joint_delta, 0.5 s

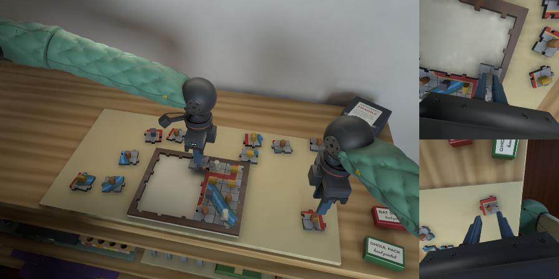R joints 124 81 -116 126 -82 92 -58, 574 -456 97, 0 0 -100, -98 -21 0, 34. L joints 108 16 -105 105 -76 76 0, 660 -134 62, 0 0 -100, 100 7 0, 13. Torso joints 502. Camera 77 -316 733, 69 18 -70, 27 -96 2

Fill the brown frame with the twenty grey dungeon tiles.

R500501500500500500499500 L497499498500496498501487
